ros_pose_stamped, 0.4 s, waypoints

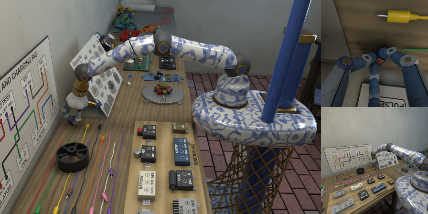R 758 57 25, 29 -11 -95, 48 87 5, 10, tips 0 -5 145, 16 8 148, -15 8 148. Base. Camera 413 1113 743, -3 -86 -52, -100 0 5
pose: {position: {x: 0.7576, y: 0.0574, z: 0.0253}, orientation: {x: 0.250, y: 0.955, z: -0.014, w: 0.157}}
gripper: {position: 0.0104}
thumb: {thumb_x: 0.0000, thumb_y: -0.0048, thumb_z: 0.1451}
index: {index_x: 0.0160, index_y: 0.0082, index_z: 0.1484}
middle: {middle_x: -0.0147, middle_y: 0.0081, middle_z: 0.1476}
base: {forward: 0.0000, left: 0.0000, turn_left: 0.000}

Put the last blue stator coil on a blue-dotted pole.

pose: {position: {x: 0.7419, y: 0.0640, z: 0.0555}, orientation: {x: 0.281, y: 0.947, z: -0.009, w: 0.154}}
gripper: {position: 0.0000}
thumb: {thumb_x: 0.0000, thumb_y: -0.0023, thumb_z: 0.1439}
index: {index_x: 0.0034, index_y: 0.0061, index_z: 0.1435}
middle: {middle_x: -0.0021, middle_y: 0.0072, middle_z: 0.1427}
